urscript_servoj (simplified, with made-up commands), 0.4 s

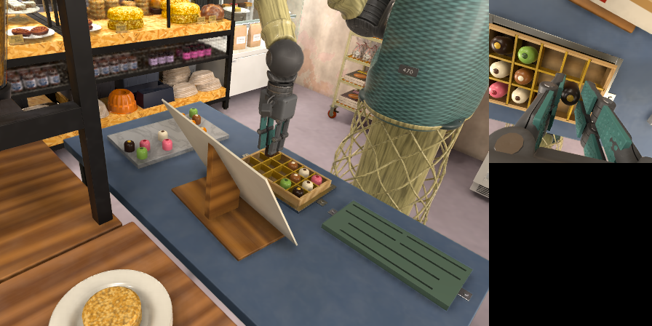R joints 127 31 37 110 -66 -53 62, 703 -167 98, 0 0 -100, -11 -99 0, 25. Torso joints 659. Camera 1456 272 586, -69 -48 -54, -61 78 10
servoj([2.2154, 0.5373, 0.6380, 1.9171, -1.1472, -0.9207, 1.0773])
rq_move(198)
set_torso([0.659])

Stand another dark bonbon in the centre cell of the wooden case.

servoj([2.1753, 0.4601, 0.6525, 1.9264, -1.1611, -0.8697, 1.1731])
rq_move(205)
set_torso([0.658])
